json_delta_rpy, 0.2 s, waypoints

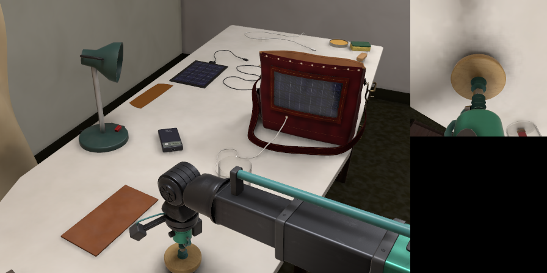R 592 444 22, 0 0 -100, 91 41 0, 0. Camera -24 543 709, 83 -20 -53, -23 -97 0

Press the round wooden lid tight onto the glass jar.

{"arm": {"position": {"x": -0.1, "y": 0.0, "z": -5.0}}}
